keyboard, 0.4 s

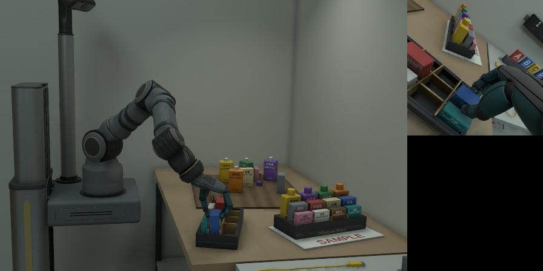R 39 390 1191, 6 99 15, 99 -4 -13, 21, tips 12 22 105, 18 56 105, 3 56 105. Base. Camera 470, 0 16 99, 100 -2 0

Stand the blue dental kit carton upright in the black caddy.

> z10 thumb 0 -6 0 index 0 7 0 middle 0 7 0
